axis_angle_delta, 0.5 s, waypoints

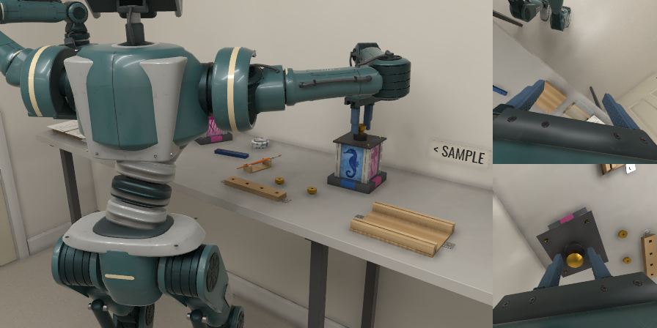R 413 -502 171, 0 0 -100, -78 62 0, 47. L 367 319 285, 0 0 -100, 0 100 0, 110. Base. Camera -944 -407 562, 92 16 -35, 17 -99 -1

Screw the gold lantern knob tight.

right position: -0.1 2.8 7.0; rotation: 0.22 0.00 0.98 0.3; gripper: 6.2
left position: 0.0 0.0 0.0
